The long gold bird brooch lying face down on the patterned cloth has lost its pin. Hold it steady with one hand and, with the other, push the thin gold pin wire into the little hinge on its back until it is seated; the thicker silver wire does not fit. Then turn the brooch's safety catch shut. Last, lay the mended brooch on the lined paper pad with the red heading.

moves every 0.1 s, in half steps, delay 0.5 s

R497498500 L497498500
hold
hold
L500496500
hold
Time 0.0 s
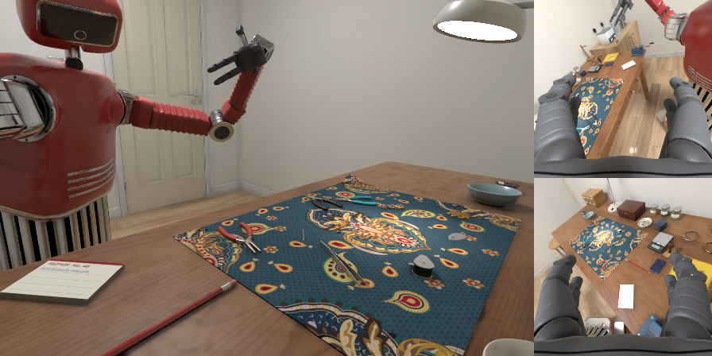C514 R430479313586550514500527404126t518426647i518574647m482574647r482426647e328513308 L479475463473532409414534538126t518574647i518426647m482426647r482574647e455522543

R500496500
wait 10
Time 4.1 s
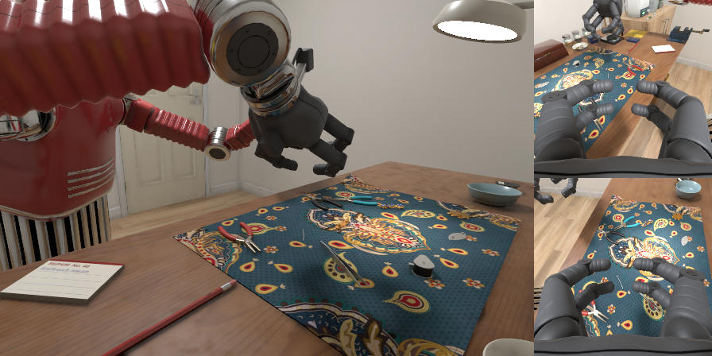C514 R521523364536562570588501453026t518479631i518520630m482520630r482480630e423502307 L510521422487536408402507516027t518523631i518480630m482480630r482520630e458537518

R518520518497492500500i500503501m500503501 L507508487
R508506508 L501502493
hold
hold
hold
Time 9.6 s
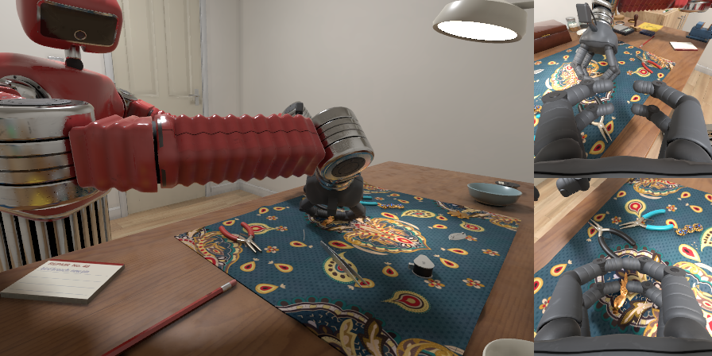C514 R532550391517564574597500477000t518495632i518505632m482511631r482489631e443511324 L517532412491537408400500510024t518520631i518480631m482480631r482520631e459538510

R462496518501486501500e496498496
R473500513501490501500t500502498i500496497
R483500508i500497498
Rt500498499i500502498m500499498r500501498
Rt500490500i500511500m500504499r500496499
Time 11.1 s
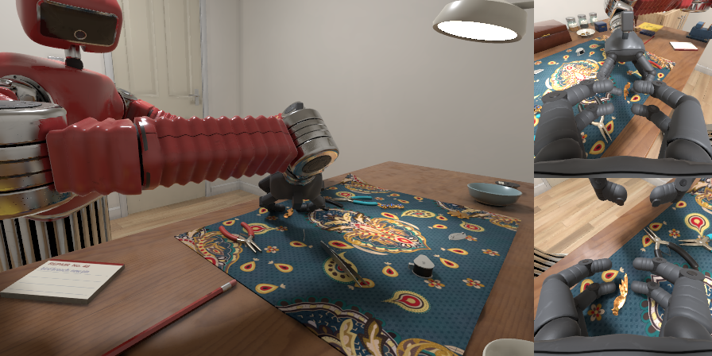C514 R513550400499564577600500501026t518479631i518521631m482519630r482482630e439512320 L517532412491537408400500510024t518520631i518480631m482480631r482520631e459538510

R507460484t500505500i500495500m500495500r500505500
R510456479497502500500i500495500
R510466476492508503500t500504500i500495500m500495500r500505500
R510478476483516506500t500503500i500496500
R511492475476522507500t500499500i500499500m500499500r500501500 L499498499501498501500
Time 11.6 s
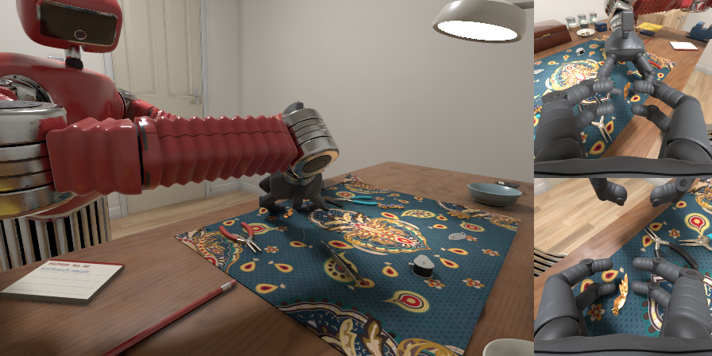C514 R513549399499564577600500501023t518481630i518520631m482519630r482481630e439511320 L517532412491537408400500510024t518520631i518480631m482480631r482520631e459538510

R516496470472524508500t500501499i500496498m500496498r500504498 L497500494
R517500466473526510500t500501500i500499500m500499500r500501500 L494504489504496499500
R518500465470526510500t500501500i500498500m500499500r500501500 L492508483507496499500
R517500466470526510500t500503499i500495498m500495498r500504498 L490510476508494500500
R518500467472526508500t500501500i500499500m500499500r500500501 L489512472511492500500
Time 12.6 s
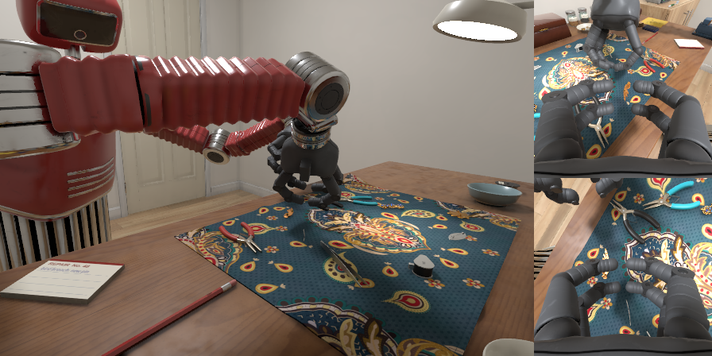C514 R521543384510586549595507469006t518488630i518510629m482509629r482491629e441498322 L516535408495542410400500506024t518520631i518480631m482480631r482520631e459538509

R517502472475524508500 L492514472510492499500
R513506479477518508500 L493514476507494499500
R510506484480514508500 L494512480506496500500
R507508490484510510500 L496510482
R507508496486508511500 L499512484
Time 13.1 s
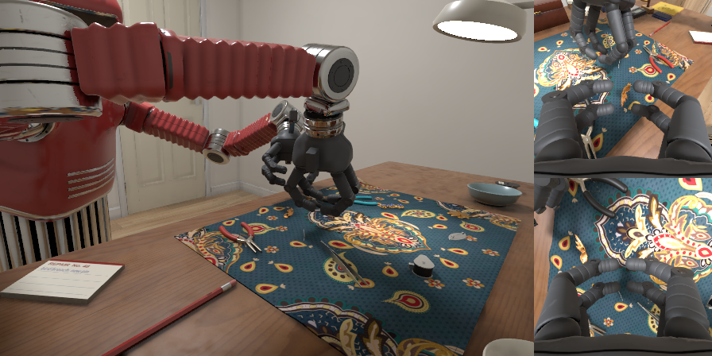C514 R527545375511597524585504447008t518488630i518512631m482512631r482488631e446491329 L514540400501552415400500498024t518520631i518480631m482480631r482520631e460537506

R504510496489506508500 L499512487
R503506497492504506500 L500506494
L499500496
hold
R499498501
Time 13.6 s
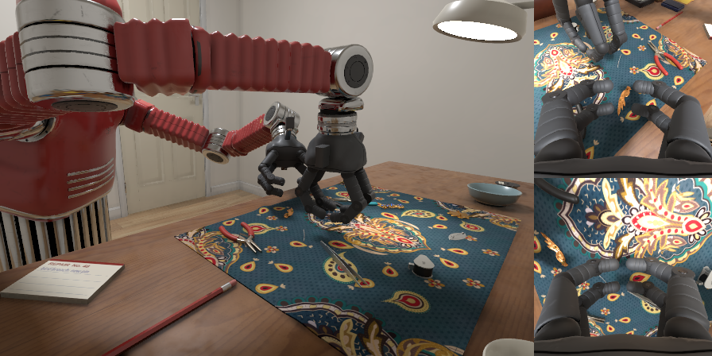C514 R530547370504600505576501435008t518488630i518512631m482512631r482488631e451489338 L513544394505556417400500494024t518520631i518480631m482480631r482520631e460536502

hold
hold
hold
R500506500 L499502496
R500516500 L500508492500498500500
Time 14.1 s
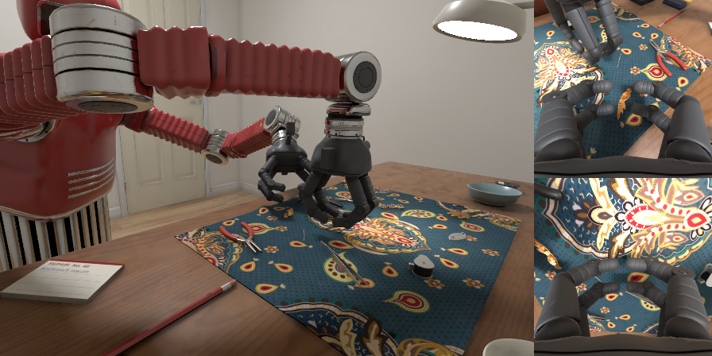C514 R530549369500600500574500433008t518488630i518512631m482512631r482488631e453489341 L513545393505556417400500494024t518520631i518480631m482480631r482520631e460537502

R500524500 L503516486500496500500
R499522499 L503516486500496500500
R499518499 L501514490
R499510499 L500510497500498500500
R499504501
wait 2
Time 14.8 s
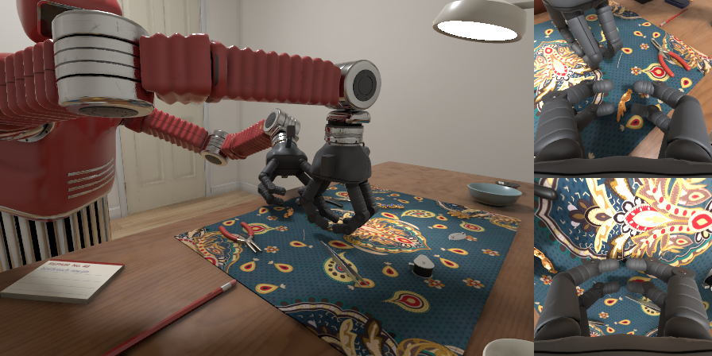C514 R531552369500600500574500433008t518488630i518512631m482512631r482488631e453491341 L514548391506556418400500493024t518520631i518480631m482480631r482520631e460538500

Lt500496500i500504500m500504500r500496500
Lt500495500i500505500m500505500r500495500
Lt500495500i500505500m500505500r500495500
Lt500497500i500505500m500505500r500495500
Lt500497500i500505500m500505500r500495500
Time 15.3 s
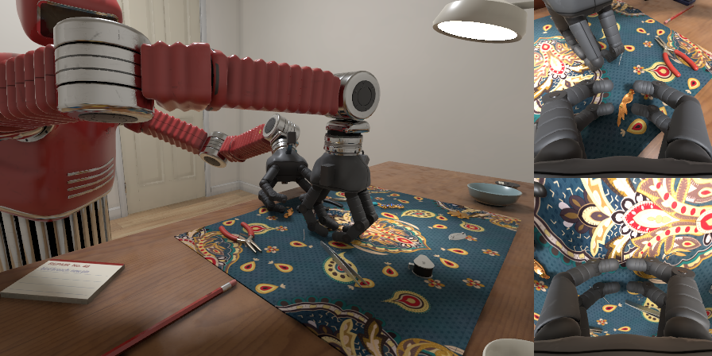C514 R531555369500600500574500433008t518488630i518512630m482512630r482488630e453493341 L514550390507556418400500491023t518520631i518480631m482480631r482520631e459539499

Lt500497500i500505500m500505500r500495500
Lt500497500i500505500m500505500r500494500
Lt500496500i500505500m500505500r500495500
Rm500500501r500500501 Lt500496500i500505500m500501500r500499500
Lt500496500i500505500m500500499r500500499
Ri500501501 Lt500496500i500505500
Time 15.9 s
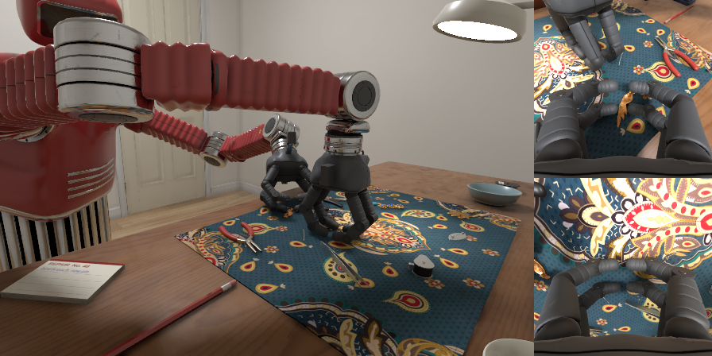C514 R531555369500600500574500433008t518488630i518512630m482512630r482488630e453493341 L514550390507556418400500491011t518514631i518487631m482486631r482514631e459539500

Lt500495499i500506499
Lt500495499i500506499
Rm500499500 Lt500494499
Lt500494498
Lt500497497i500505496m500503499r500497499
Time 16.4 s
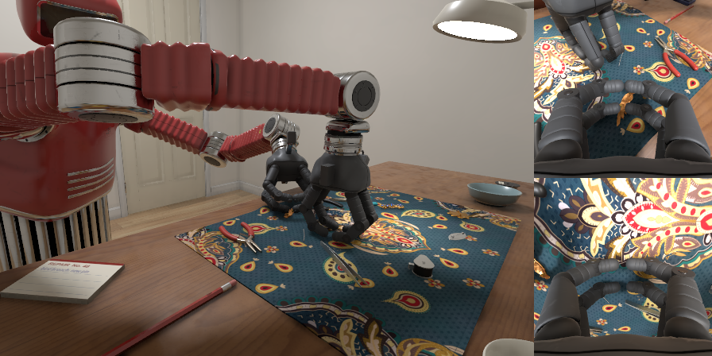C514 R531555369500600500574500433008t518488630i518512630m482512631r482488631e453493341 L514550390507556418400500491000t518508631i518494631m482489631r482511631e459539500

Lt500495495i500510494m500507497r500493497
Rt500503500i500496500m500496500r500504500
Rt500505500i500495500m500495500r500505500 Lt500494496i500510494m500507496r500493496
Ri500495500m500495500r500505500 Lt500493496i500511494m500508496r500492496
Rt500504501i500495500m500495500r500505500 Lt500493495i500512493m500509495r500491495
R499498499t500504501i500495500m500495500r500505500 Lt500492495m500510495r500490495
R499492499t500504500i500495500m500495500r500505500 Lt500492494i500513492m500511494r500489494
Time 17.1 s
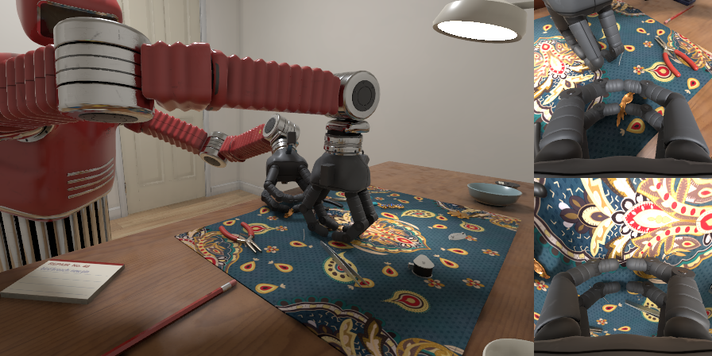C514 R531555369500600500574500433008t518488630i518512631m482512631r482488631e453493341 L514550390507556418400500491000t518506632i518495632m482489631r482511631e459539499

R499488501t500505500i500494500m500494500r500505500 Lt500491494i500514491
R499482501t500503499i500496499m500496499r500503499 Lm500512493r500488493
R499480501t500504497i500494496m500494496r500506496
Rt500506496i500491494m500491494r500509494
Rt500506496i500491494
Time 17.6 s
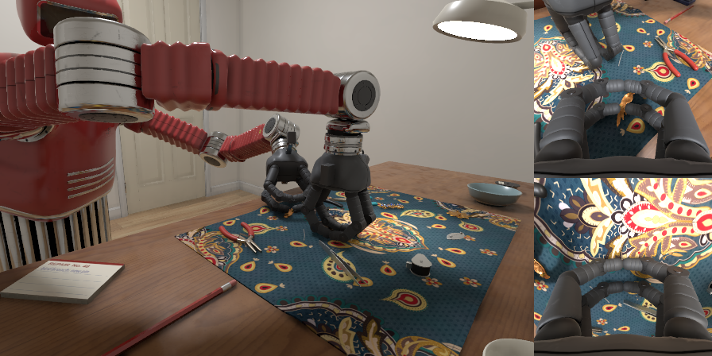C514 R531555369500600500574500433000t518494631i518507631m482506631r482494631e453492341 L514550390507556418400500491000t518506632i518495632m482489631r482511631e459539499

Rt500502498i500496497m500497497r500504497
hold
Rm500496497
hold
Rt500503498
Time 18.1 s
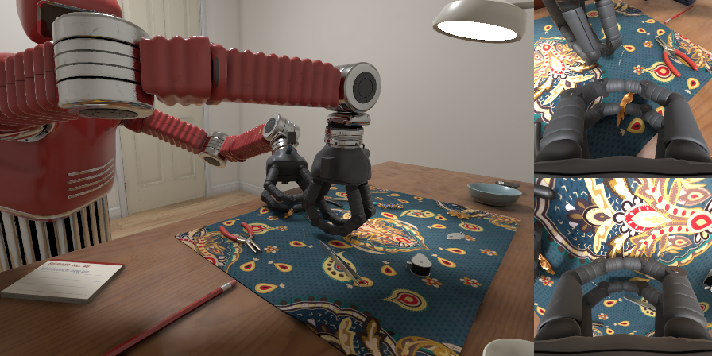C514 R531552369500600500574500433000t518495632i518506632m482506632r482494632e453491341 L514550390507556418400500491000t518506632i518495632m482489631r482511631e459539500

hold
Rt500502498m500496497
Ri500496497
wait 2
R501500499t500502498i500497497m500497497r500502497
R503504497t500498498i500501498m500501498r500498498
R503516497t500493499i500506499m500506499r500493499
R501526499t500492500i500508500m500508500r500492500
R500524500i500506501m500506501r500494501
R500516500
R500520500t500498502
R500522500m500503503r500497503
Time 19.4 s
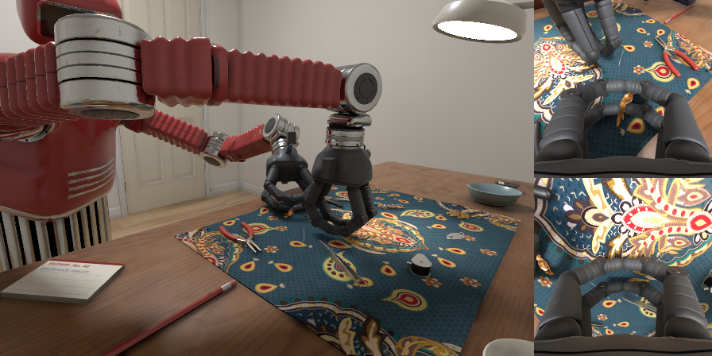C514 R531553369500600500574500433000t518493630i518507630m482507630r482493630e454492341 L514550390507556418400500491000t518506632i518495632m482489631r482511631e459539500

Rt500499503i500503503
Rt500500502i500501502m500501502r500499502 Lt500493495i500512493m500509495r500491495
Rt500502500i500497499m500497500r500503500 Lt500497497i500506496m500504498r500496498
Lt500496497i500507495m500506497r500494497
Lt500493495i500511493m500510495r500490495
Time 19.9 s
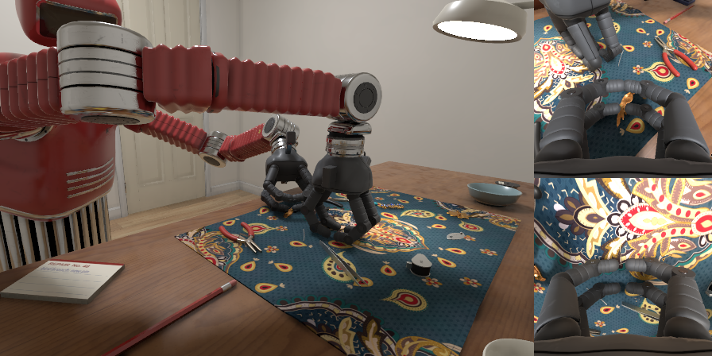C514 R532556369501600501574500433007t518488629i518511629m482511628r482489628e454493341 L514550390507556418400500491000t518506632i518495632m482489631r482511631e459539500

Ri500499501 Lt500491494i500513491m500512493r500488493
Rt500500502m500500502r500500502 Lt500490494i500514491
R497516500i500500502m500501502r500499502
R496510499t500499502i500501502
R496502499
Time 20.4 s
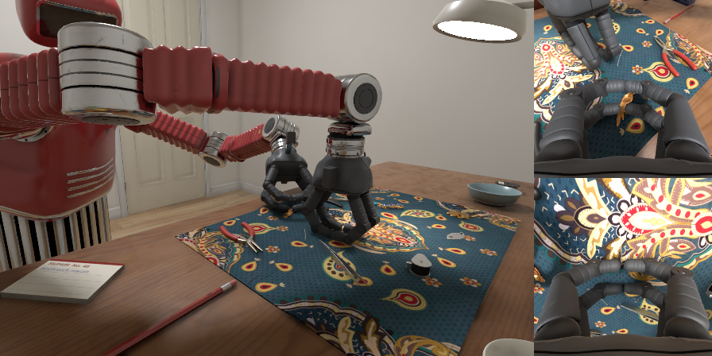C514 R532556369501600501574500433003t518490628i518509627m482509627r482491627e454494341 L514550390507556418400500491000t518506631i518495632m482489631r482511631e459539499

R496498499i500501502m500502502r500498502
R496496499t500499502r500498502
R497496500
Rm500501501
Rm500500501r500500501
Rt500502499i500497498m500496499r500503499
Rt500503499i500496498r500504498
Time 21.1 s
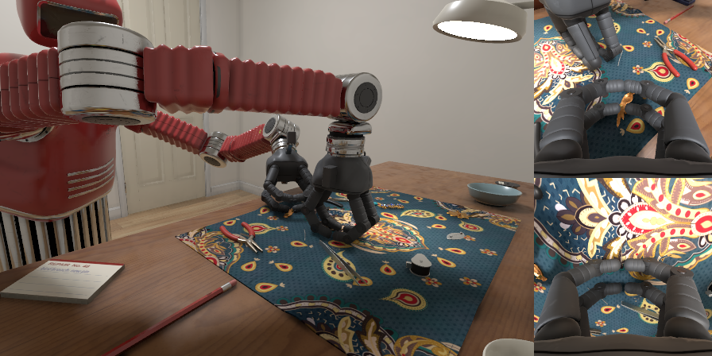C514 R532555369500600500574500433004t518490629i518510629m482510629r482490629e454493341 L514550390507556418400500491000t518506631i518495632m482489631r482511631e459539500

Rm500496498r500504498
Ri500497499m500497499r500503499
Rt500502500
Ri500498500r500502500
Rt500499501i500502502m500502502r500498502
Rt500502501i500499502m500498502r500501502
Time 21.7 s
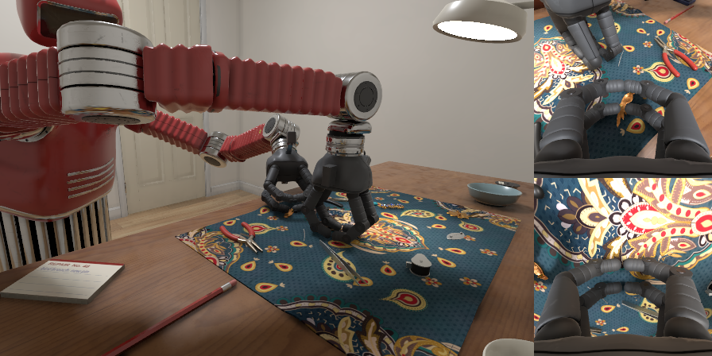C514 R531555369500600500574500433001t518491629i518508629m482508629r482491629e454493341 L514550390507556418400500491000t518506631i518495632m482489631r482511631e459539500

Rt500504502i500497502m500497502r500503502
Rt500504501m500496501
Rt500505500i500495500m500495500r500505500
Rt500505499i500494499m500495499r500506499
Rt500501499i500498499m500498499r500502499
R499500499t500504497i500494497m500494497r500505497
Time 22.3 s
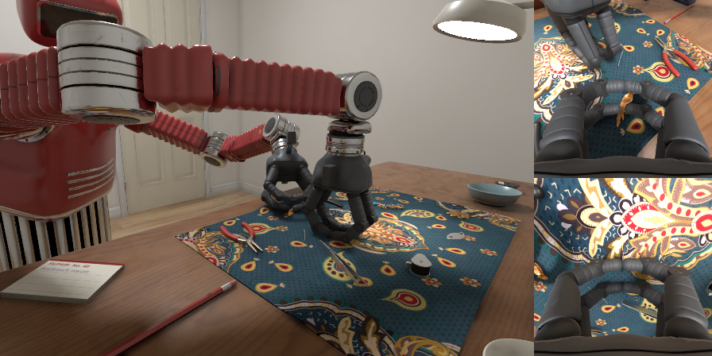C514 R531555369500600500574500433000t518493630i518507630m482507630r482493630e454493341 L514550390507556418400500491000t518506631i518495632m482489631r482511631e459539500

R499498499t500505496i500492495m500492495r500507495
R497492500
R497488500
R499484501
R500484500
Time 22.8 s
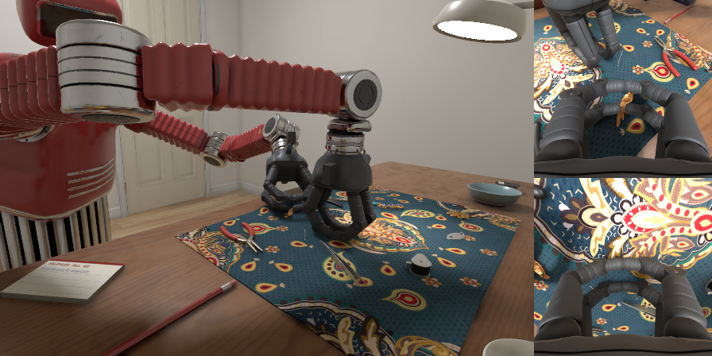C514 R531555369500600500574500433000t518495632i518506632m482505632r482494632e454493341 L514550390507556418400500491000t518506631i518495632m482489631r482511631e459539500

R500486500
Rt500504497i500495497m500495497r500505497
hold
Rr500506497
Rt500503498i500495498m500496498r500505498
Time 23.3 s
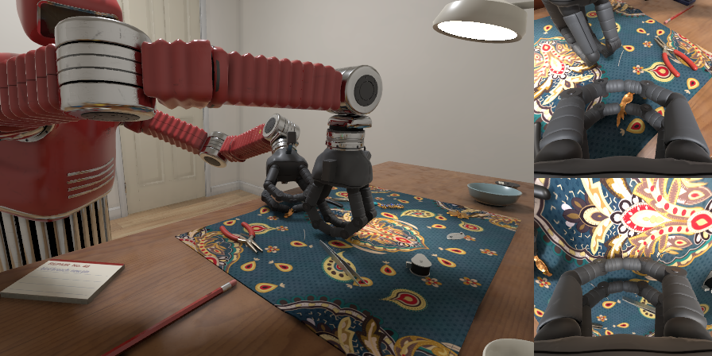C514 R531552369500600500574500433000t518495632i518506632m482505632r482494631e454492341 L514550390507556418400500491000t518506631i518495632m482489631r482511631e459539500

R497498500t500502498i500496498r500504498
Rm500497498
Ri500496497m500497497
Rr500504497
Rm500496497
R500498500500498500500m500496497
R501498499500490500500t500499498i500500498m500500498r500500498
R500500497500484500500t500494499i500505499m500505499r500495499
R501502496500480500500t500492500i500508500m500508500r500492500
R501504496500482500500t500494500
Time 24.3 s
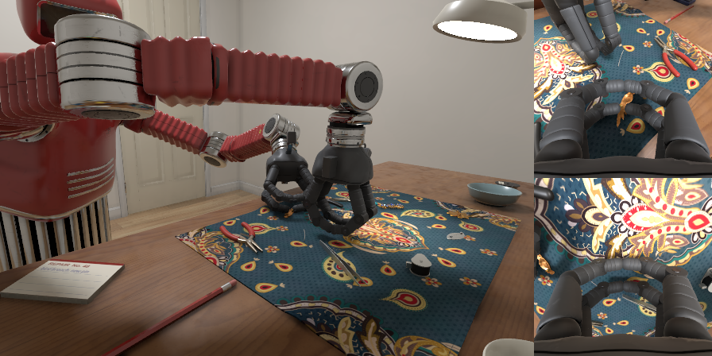C514 R531552369500600500574500433000t518494631i518506631m482506631r482494631e454492341 L514550390507556418400500491000t518506631i518495632m482489631r482511631e459539500

R500506497i500504500
R499508499i500501500m500501500r500499500e503498503
R499508499t500501500
R499502501m500499500
hold
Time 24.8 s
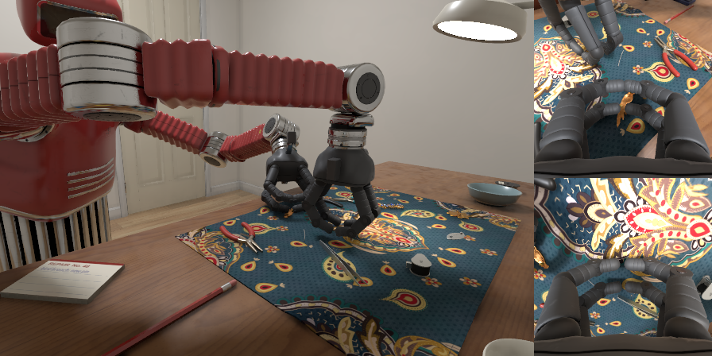C514 R532553368500600501582500443010t518487631i518513631m482513631r482488630e454492342 L514550390507556418400500491000t518506631i518495632m482489631r482511631e459539500

Ri500499500m500499500r500501500
hold
Rt500504500i500496500m500496500r500504500
Rt500505500i500495500m500495500r500505500
Ri500495500m500495500r500505500
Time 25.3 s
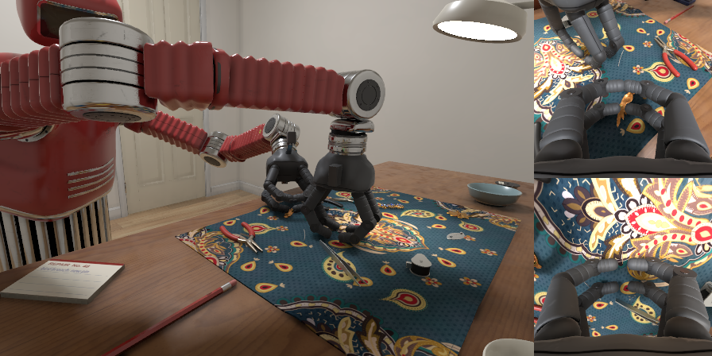C514 R532555368500600500583500444011t518487631i518514631m482514631r482486631e454492342 L514550390507556418400500491000t518506631i518495632m482489631r482511631e459539500

Rt500504500i500495500m500495500r500505500
Rt500504500i500495500m500495500r500505500
Rt500504500
Rt500501499i500496498m500496498r500504498
Rt500504496i500492495m500492495r500507495
Rt500506495i500488493m500489493r500511493
hold
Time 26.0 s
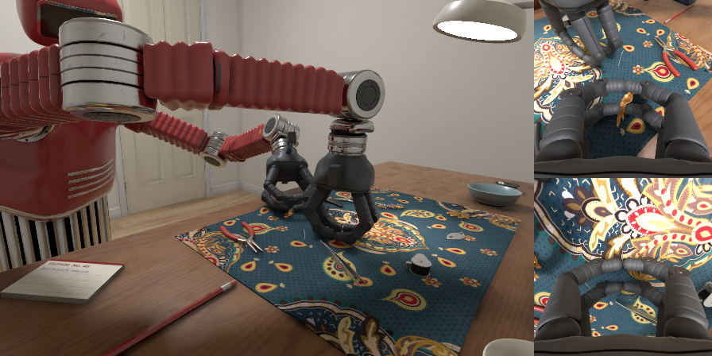C514 R532555368500600500583500444000t518493631i518507631m482507631r482493631e454492342 L514550390507556418400500491000t518506631i518495632m482489631r482511631e459539500

Ri500490494
hold
Rt500506497r500510495
Rt500501499i500497498m500496498r500503498
Rm500497498
Rt500501499i500498498
Rt500501499r500503498
Rm500497498
R500494500
R500490500
R499488501
R497486500
R497484500m500498498
R499486499r500502498
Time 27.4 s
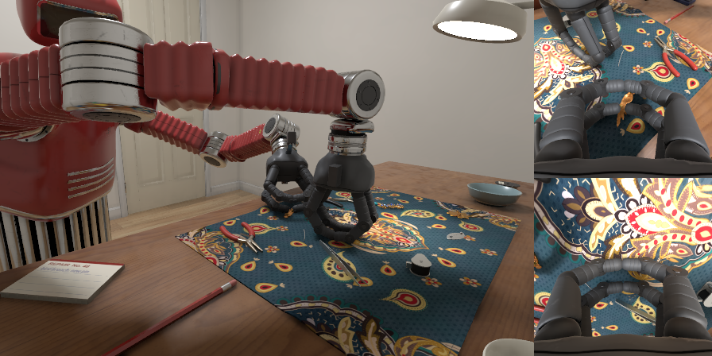C514 R532555368500600500583500444000t518493630i518506630m482506631r482494631e454492342 L514550390507556418400500491000t518506631i518495632m482489631r482511631e459539500

hold
Rt500501499
hold
hold
Rt500500499i500500499m500499499r500501499
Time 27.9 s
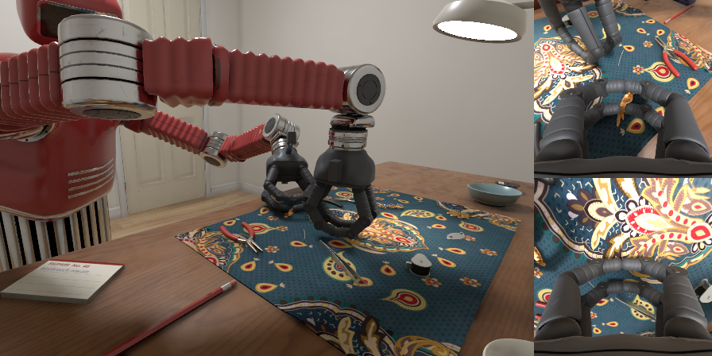C514 R532552368500600501583500444000t518493630i518506630m482506630r482494630e454491342 L514550390507556418400500491000t518506631i518495632m482489631r482511631e459538500

R499498501t500496500i500504500m500504500r500496500
R499502501t500494501i500508501m500508501r500493501
R500506500t500494501m500508501r500492501
R499506499r500495501
R499506499t500499500i500502500m500502500r500498500
R497506500
R500506500t500501500m500499500r500501500
R500504500i500499500
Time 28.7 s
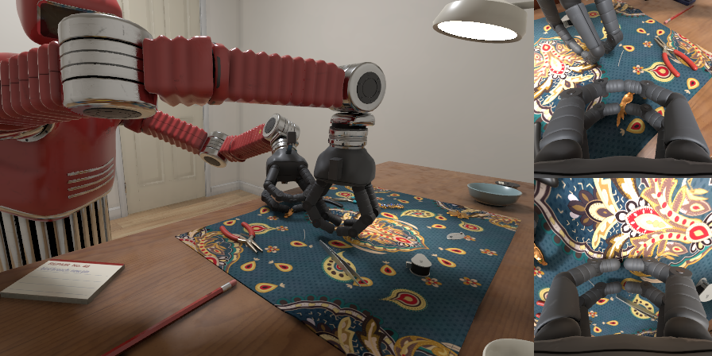C514 R532553368500600500583500444009t518487631i518512631m482512631r482488631e454492342 L514550390507556418400500491000t518506631i518495632m482489631r482511631e459539500

Rm500499500
hold
Rt500504500i500496500m500496500r500504500
Rt500505500i500495500m500495500r500505500
Ri500495500m500495500r500505500
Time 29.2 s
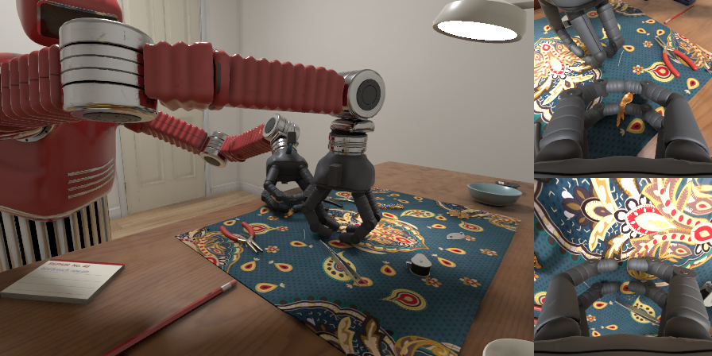C514 R532555368500600500583500444011t518487631i518514631m482514631r482486631e454493342 L514550390507556418400500491000t518506631i518495632m482489631r482511631e459539500

Rt500504500i500495500m500495500r500505500
Rt500504500i500495500m500495500r500505500
Rt500504500i500495500m500495500r500505500
Rt500504500i500494500m500495500r500505500
Rt500505500m500494500r500506500
Rt500505499i500494499
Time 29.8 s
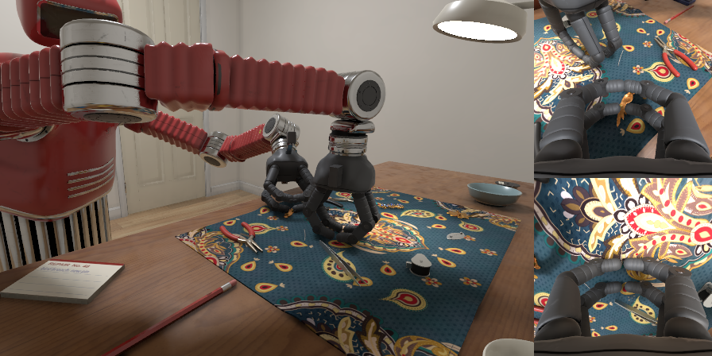C514 R532555368500600500583500444001t518492631i518508631m482509631r482491631e454493342 L514550390507556418400500491000t518506631i518495632m482489631r482511631e459539500

R497500500t500505496i500491494m500491495r500509495
Rt500512490i500480486m500481486r500518486
Rt500518485i500473477m500474478r500526478
Rt500518485i500472477m500474478r500526478
hold
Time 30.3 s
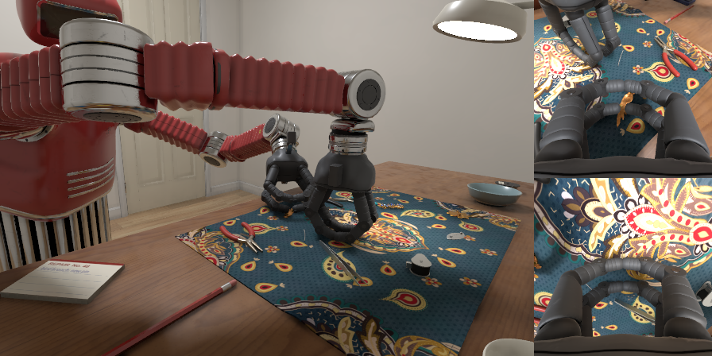C514 R532554368500600500583500444000t518495633i518506633m482506633r482495633e454492342 L514550390507556418400500491000t518506631i518495632m482489631r482511631e459539500

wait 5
R499496501
R499494501
R500490500
R499486499
R497482500
R497482500
hold
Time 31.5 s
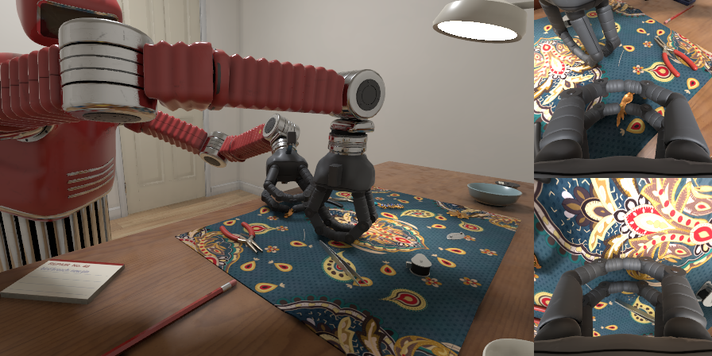C514 R532554368500600501583500444000t518495632i518506633m482505632r482495631e454492342 L514550390507556418400500491000t518506631i518495632m482489631r482511631e459539500

hold
hold
hold
hold
R490494501499498501500 L497498500497500500500
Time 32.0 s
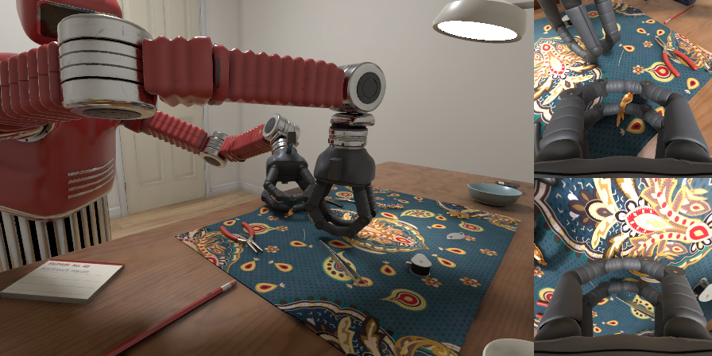C514 R532552368500600500583500444000t518495632i518506633m482505632r482495631e454491342 L514550390507556418400500491000t518506631i518495632m482489631r482511631e459538500

R476492504497496503500 L499498501496500499500
R453488504494494506500 L499498501493500499500
R435486506492492508500 L499498501490500499500
R426484511492490511500 L499498501486500500500
R426486517492490511500 L499498501484500499500
R434492521 L499498501484500499500
R448498527497498503500 L499498501487500499500
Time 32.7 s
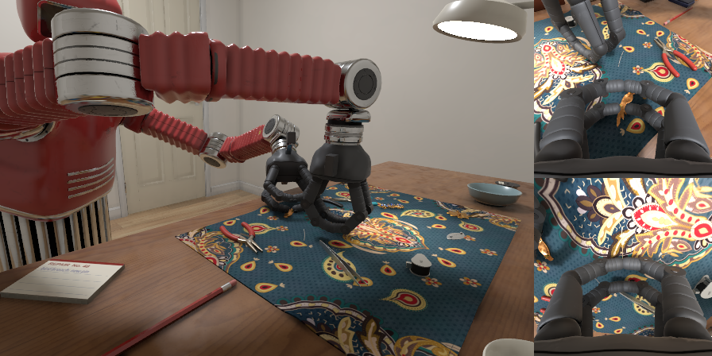C514 R527551368498600498584501446000t518495632i518506633m482505632r482495631e452490339 L514550390507554416400500491000t518506631i518495632m482489631r482511631e459540500

R462502530e492492492 L499498501490500499500
R472504528 L499498501493500499500
R482502524501500501500
R492502517
R496502510
